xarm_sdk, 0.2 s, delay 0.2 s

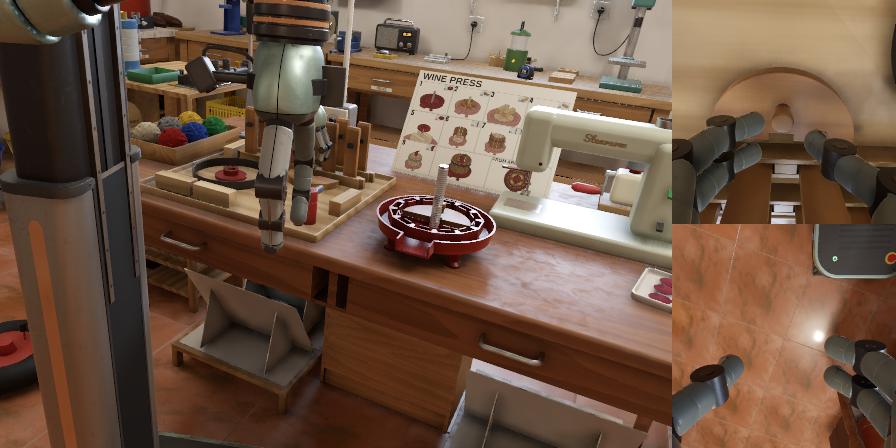R 245 -270 279, 0 -9 -100, -5 99 -9, 54, tips 0 -36 145, 12 35 146, -12 35 146. L 135 566 72, 5 12 -99, -94 35 0, 28, tips 0 23 146, 12 -21 147, -12 -23 147. Base. Camera 334 -692 470, -9 91 -41, 99 13 8
right.set_servo_cartesian([245.1, -269.9, 278.8, -174.7, -0.2, -177.1])
right.set_gripper_position(366)
right.move_thumb(0.0, -36.3, 145.3)
right.move_index(11.5, 35.1, 146.4)
right.move_middle(-11.5, 35.1, 146.4)
left.set_servo_cartesian([135.0, 565.6, 72.3, 180.0, 7.6, -110.6])
left.set_gripper_position(185)
left.move_thumb(0.0, 22.7, 145.7)
left.move_index(11.5, -21.0, 147.0)
left.move_middle(-11.5, -22.9, 147.0)
base.move(0.0, 0.0, 0.0)

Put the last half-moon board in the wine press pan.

right.set_servo_cartesian([245.2, -270.1, 278.7, -174.7, -0.2, -177.1])
right.set_gripper_position(370)
right.move_thumb(0.0, -36.7, 145.4)
right.move_index(11.5, 35.5, 146.4)
right.move_middle(-11.5, 35.5, 146.4)
left.set_servo_cartesian([132.7, 563.7, 54.6, 179.9, 7.7, -110.7])
left.set_gripper_position(84)
left.move_thumb(0.0, 15.6, 145.8)
left.move_index(11.5, -12.5, 147.0)
left.move_middle(-11.5, -14.2, 146.8)
base.move(0.1, -0.1, 0.0)
